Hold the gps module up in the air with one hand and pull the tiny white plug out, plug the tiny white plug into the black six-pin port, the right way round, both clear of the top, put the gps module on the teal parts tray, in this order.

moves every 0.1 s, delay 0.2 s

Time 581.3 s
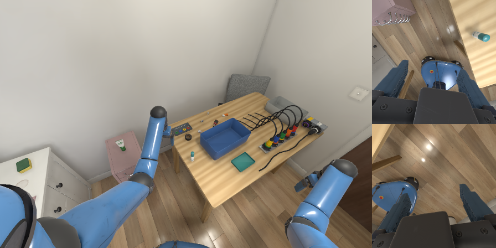C546 R656688314500600500599500487094e595641263 L470671375500600500599500487094e458637300

hold
B501501498
B502504491
B504508482
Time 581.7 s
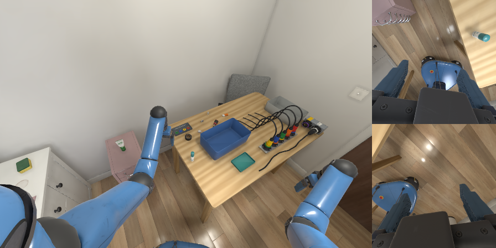C546 R656688314500600500599500487094e595641263 L470671375500600500599500487094e458637300

B506512474
B508516466
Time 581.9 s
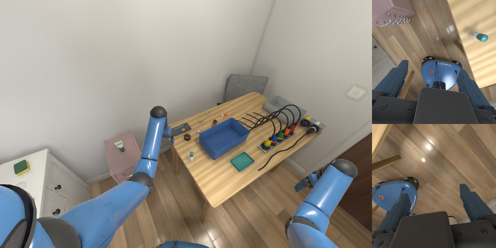C546 R656689314500600500599500487094e595641264 L470670375500600500599500487094e458637300

B510520458
B512523450
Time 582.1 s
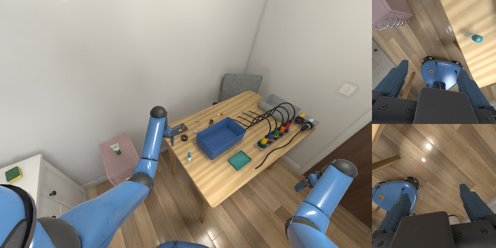C546 R656689314500600500599500487094e595641264 L469670375500600500599500487094e458637299

B514526443
B516528437
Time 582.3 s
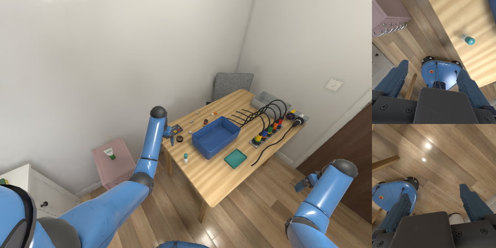C546 R656688314500600500599500487094e595641264 L470670375500600500599500487094e458637299

B517530432
B518532428
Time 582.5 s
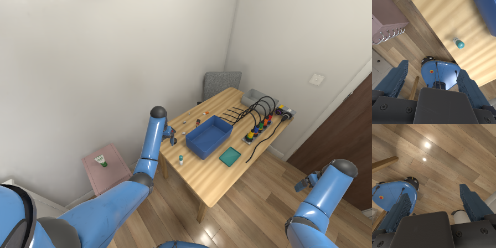C546 R656688314500600500599500487094e595641265 L470670375500600500599500487094e458637298

B520534424
B521535422
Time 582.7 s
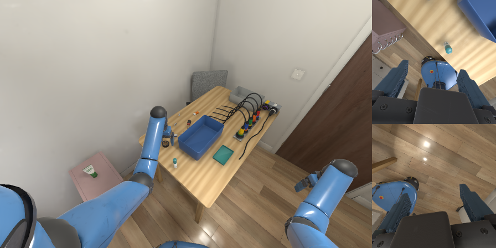C546 R656688314500600500599500487094e595641265 L470671375500600500599500487094e458637298

B520536420
B520536420
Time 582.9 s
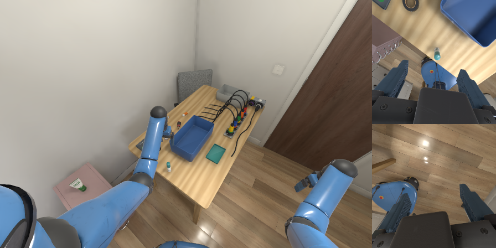C546 R656688314500600500599500487094e595641265 L470670375500600500599500487094e458637298

B521535420
B520535422
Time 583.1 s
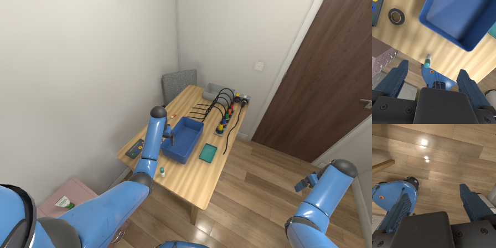C546 R656688314500600500599500487094e596641265 L470671375500600500599500487094e458637298

B519534424
B519533427
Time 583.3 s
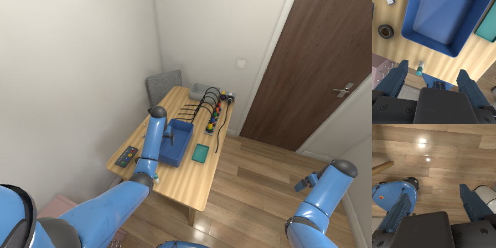C546 R656688314500600500599500487094e596641265 L470671375500600500599500487094e458637298

B518531431
R500500500 L500500500 B516529436
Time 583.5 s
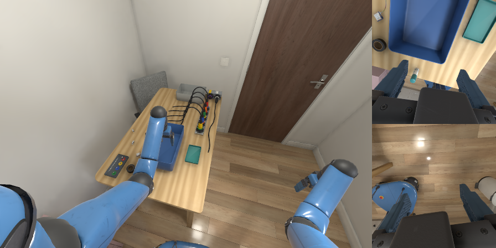C546 R656688314500600500599500487094e595641263 L470671375500600500599500487094e458637300

B514526442
B512523449
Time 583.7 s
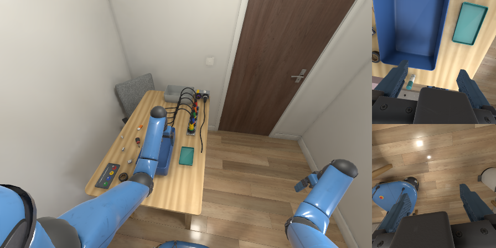C546 R656688314500600500599500487094e596641264 L470671375500600500599500487094e458637298

B510519456
B509516464
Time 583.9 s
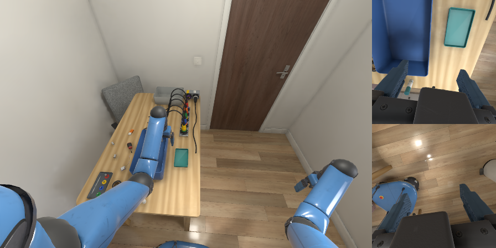C546 R656688314500600500599500487094e596641264 L470671375500600500599500487094e458637298

B507513472
B504509480
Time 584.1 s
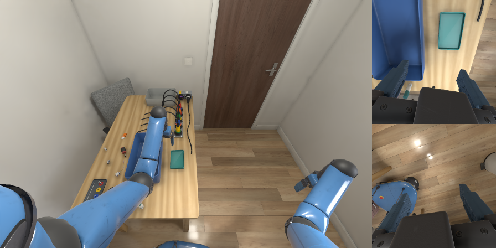C546 R656688314500600500599500487094e595641264 L470671375500600500599500487094e458637299

B502505489
hold
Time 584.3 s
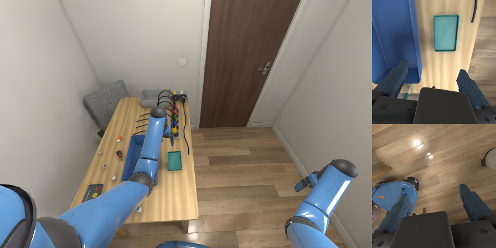C546 R656688314500600500599500487094e595641263 L470671375500600500599500487094e458637299

hold
hold
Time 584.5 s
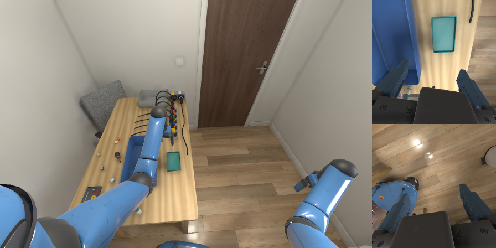C546 R656688314500600500599500487094e595641263 L470671375500600500599500487094e459637300

hold
hold
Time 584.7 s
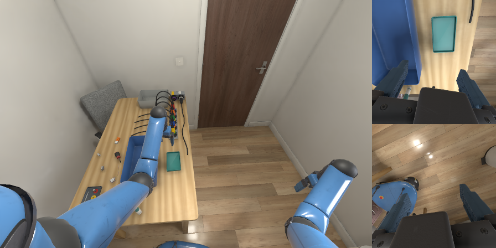C546 R656688314500600500599500487094e595641263 L470671375500600500599500487094e458637300

hold
R485498503505496501500 L489503496500493500500
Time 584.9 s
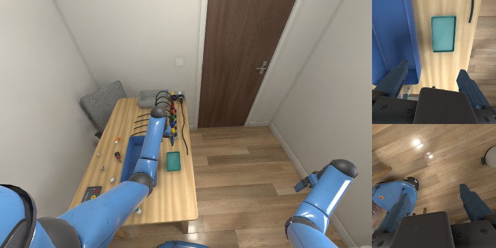C546 R656689314500600500599500487094e595641263 L470671375500600500599500487094e458637300

R469497506510492502500 L477507492500484500500
R454496509515489502500 L466511488500476500500
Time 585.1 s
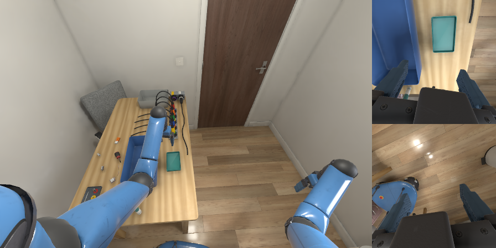C546 R655688314500600501599500488094e595641263 L469671375500600500599500488094e458637300

R443494512519487503500 L458514486500471500500
R437494513521485503500 L454516485500469500500
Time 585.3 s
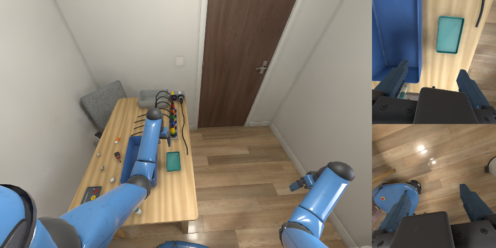C546 R647688316498599510600502495094e590644260 L463673373500600500600500504094e455639298

R436494513521484503500 L455515485500469500500
R437494513521485504500 L456515485500469500500
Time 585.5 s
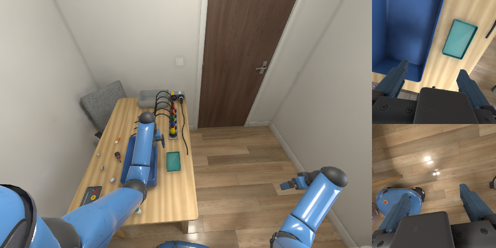C546 R634686319494597525600504506094e582649254 L453676370500600500596500527094e452641295

R438493513521485504500 L456515485500469500500
R438493512521484504500 L457515485500469501500
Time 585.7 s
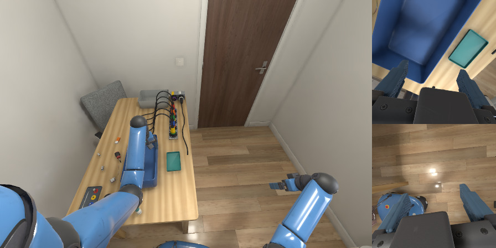C546 R620685322489592539598504519094e574653247 L444680367500600500587500549094e449643291

R437493512521484504500 L456514486500469501500
R436492512521485504500 L455515485500469500500
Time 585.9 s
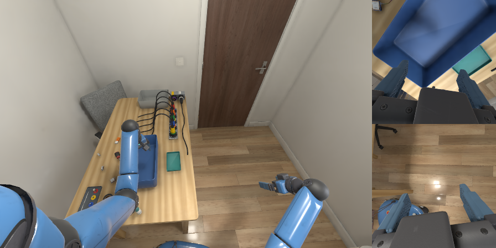C546 R606684324481584551595502531094e565655240 L433683363501600500573500569094e445645288

R436491511521485504500 L456515485500469500500
R436491510521484504500 L456515485500469501500
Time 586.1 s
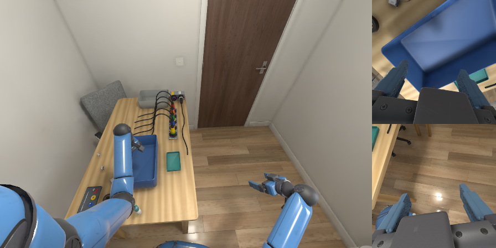C546 R592682327473575560591499542094e559656234 L423686360500600500554500584094e442646285

R437492510521484504500 L456515485500469501500
R437492510521485504500 L456515486500469500500
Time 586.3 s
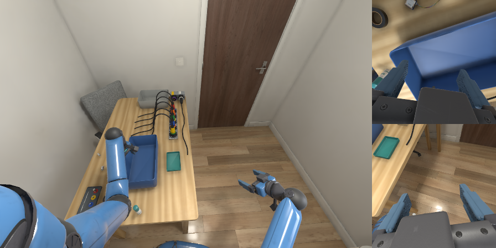C546 R578680329464564567585494552094e554655228 L414690357501600500532500595094e439647283

R437491509521485504500 L456515486500469500500
R437491508521485504500 L457516486500469501500
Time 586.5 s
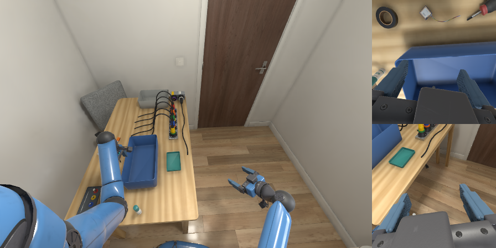C546 R564678332454552572579487560094e551655222 L404693354500600500508500600094e436647281

R437492508521484504500 L459520486500469501500
R437492507521484504500 L465529489500469500500
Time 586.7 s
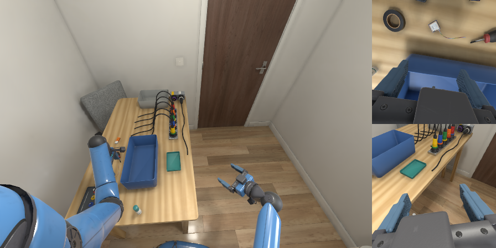C546 R550676334444540573572479566094e550654218 L394697351501600500484500599094e432647281

R438492507520485504500 L474536492500470500500
R446493506518487503500 L487536496500474501500
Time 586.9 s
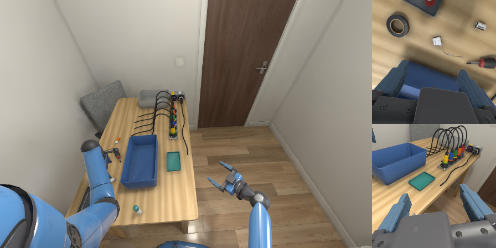C546 R536674335435527571564470571094e552654217 L385702348500600500461500592094e429646280

R457494505515489503500 L497532499500479501500
R469496503511492502500 L500523500500484501500
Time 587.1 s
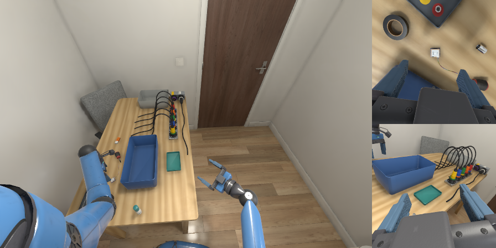C546 R523672337427515566557461572094e555655218 L380711346501600500441501581094e426645281

R479498502507495501500 L500515500500489501500
R489498501504497501500 L501508500
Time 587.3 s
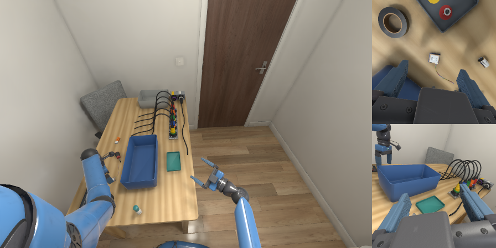C546 R514671337422507562553455572094e556655221 L380717346501600500430501571094e425644281

L501502500501499500500
hold
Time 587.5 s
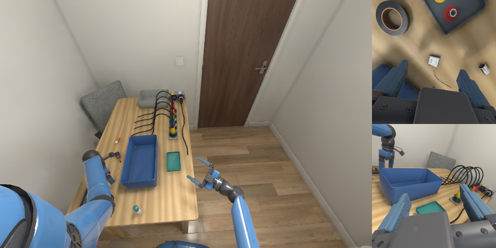C546 R510671338420504560551452571094e557655223 L380720346500600499425500566094e425644282

hold
L500508500500502500460
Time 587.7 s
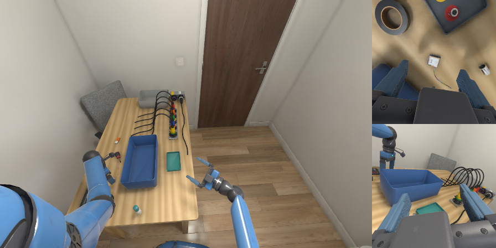C546 R510671338419503559551452571094e557655224 L380720346500600500425500566094e425644282

L500517500500503500460
L500522501500504500460
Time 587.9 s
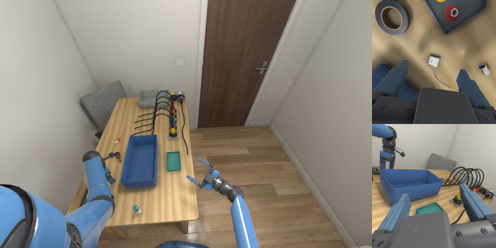C546 R510671338419503559551452571094e557655224 L380721346500600500425500566094e425644282

L500524501500505500500
L500519501
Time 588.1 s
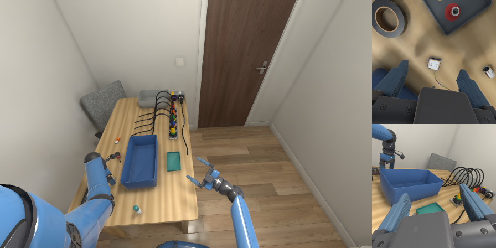C546 R510671338419503559551452571094e557655224 L380725346500600500427500568094e424643283

L500513500500501500466
L500506500
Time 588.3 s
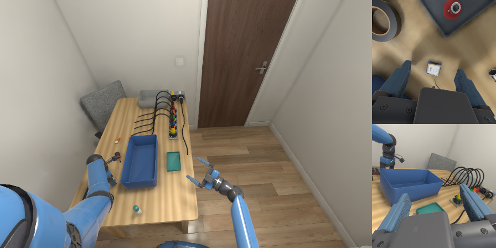C546 R510671338419503559551452571094e557655224 L380731346500600500429501571077e423642285

hold
hold
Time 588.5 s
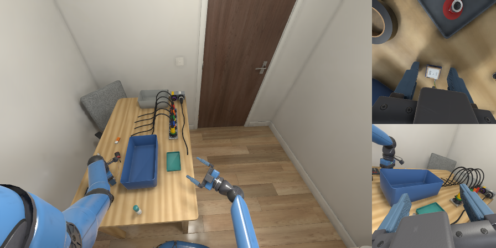C546 R510671338419503559551452571094e557655224 L380733346500600500430501571050e421641287

hold
hold
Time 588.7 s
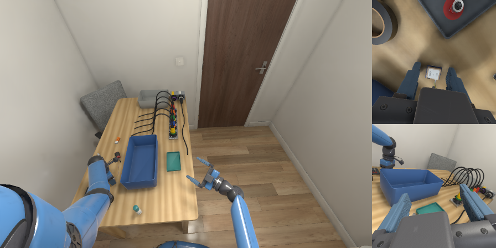C546 R510671338419503559551452571094e557655224 L380733346500600500430500571050e421640287

L499502500500500500486
L499503500500500500460
L499502500500500500460
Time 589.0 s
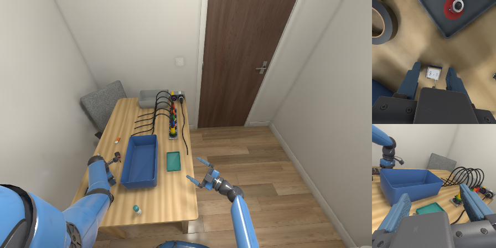C546 R510671338419503559551452571094e557655224 L380733346500600500430500571050e421640287

L500500499500501500460
L500499499500500500460
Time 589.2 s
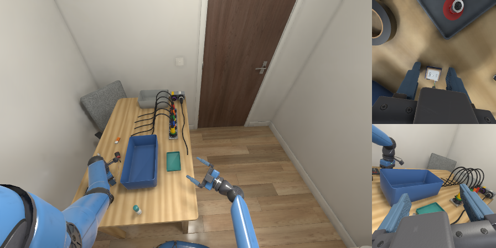C546 R510671338419503559551452571094e557655224 L380734346500600500430500571050e421640287

L500500500500500500468
L500500500
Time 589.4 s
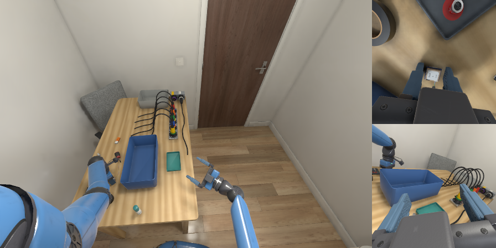C546 R510671338419503559551452571094e557655224 L380734346500600500430500572032e421640287

hold
hold
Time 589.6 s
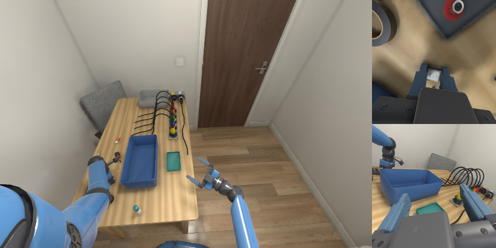C546 R510671338419503559551452571094e557655224 L380734346500600500430501571027e421640288

R500500500
hold
hold
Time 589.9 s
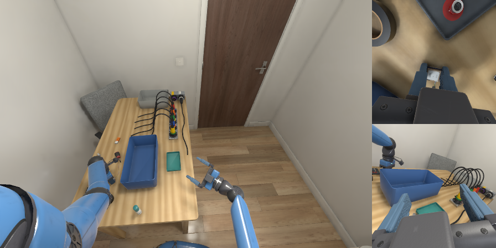C546 R510671338419503559551452571094e557655224 L380734346500600500430500572027e421640287

R500500500500500500468 L500489500
L500477500
L500465500
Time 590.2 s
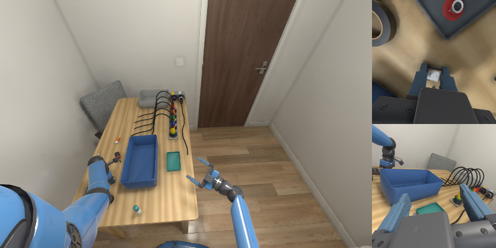C546 R510671338419503559551452571094e557655224 L380733346500600500430501572027e421640287

L501455500
L501447500501503500500
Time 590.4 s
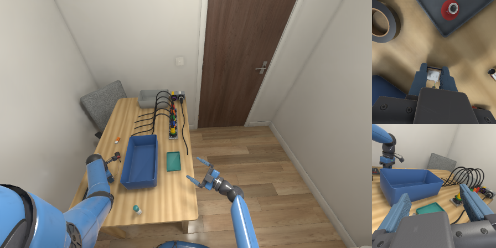C546 R510671338419503559551452571094e557655224 L380727346500600500430500572027e423642285

L503442500502506500500
L514444503504510500500
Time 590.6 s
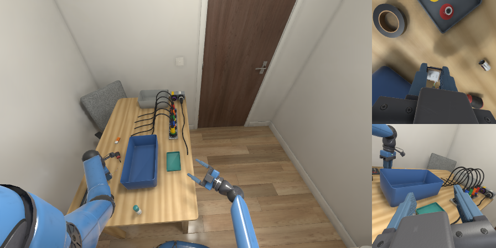C546 R510671338419503559551452571066e557655224 L380716346500600501431499572027e425644282

L528451505505514499500
L543466508506519499500
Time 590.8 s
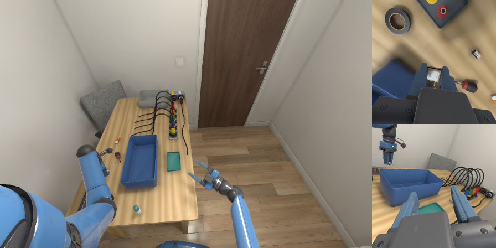C546 R510671338419503559551452571062e557655224 L381703347499600503435497576027e426646279

L555479510508522500500
L561488511509522500500
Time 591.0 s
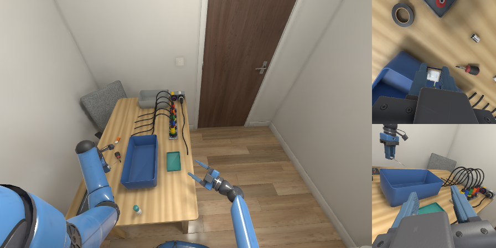C546 R510671338419503559551452571062e557655224 L388693348500600508444494583027e430647277

R500500500 L562491511509522499500
R496500503 L562491511509523499500
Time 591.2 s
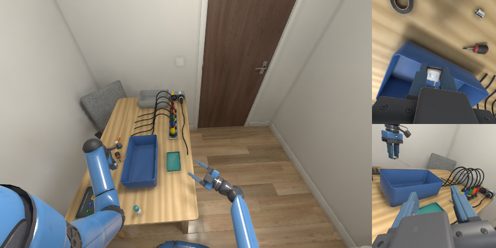C546 R510671338419503559551452571062e557655224 L401690350502599514459488591027e435650274

R490500508 L562491511509523499500
R485501513 L562492511509523499500
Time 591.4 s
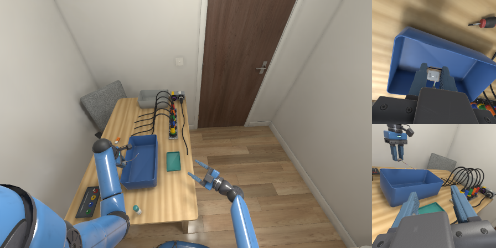C546 R510671338419503559551452571062e557655224 L411688352504598519471483594027e439652270

R482501516 L563492511509523500500
R481501517 L563492511509523500500
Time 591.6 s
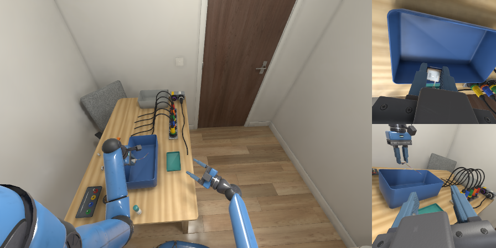C546 R507671341419503559551452571062e557655226 L428686355509596525492475597027e443653267

R481501517 L563492510509523499500
R481501517 L563491510509523499500
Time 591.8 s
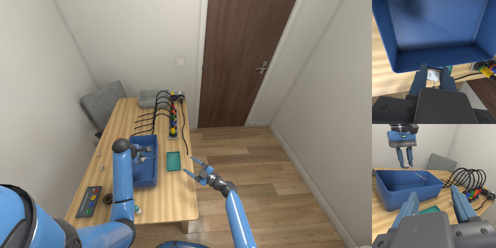C546 R503671344419503559551452571062e557656230 L442684357513595530508469595027e446653265

R481502517 L561491509509522499500
R483502515 L553492508508519499500
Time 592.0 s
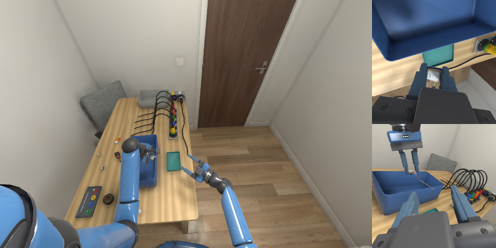C546 R498672348419503559551452571062e557656234 L456682359519592533524463589027e448654264

R486501512 L544494507506516499500
R490500508 L533495505505512499500
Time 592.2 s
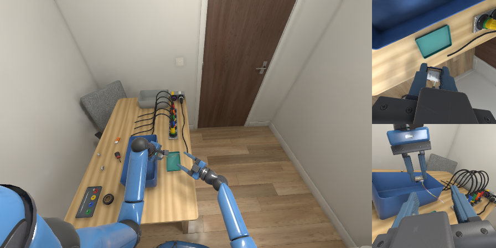C546 R494672352419503559551452571062e556655239 L468680361524590536538457582027e450654264

R494500505 L522496503504508500500
R497500502 L511498501502504500500
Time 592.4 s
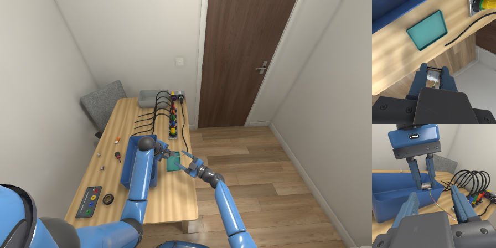C546 R491672354419503559551452571062e555655242 L477679362529589537547454575027e452653266

hold
hold
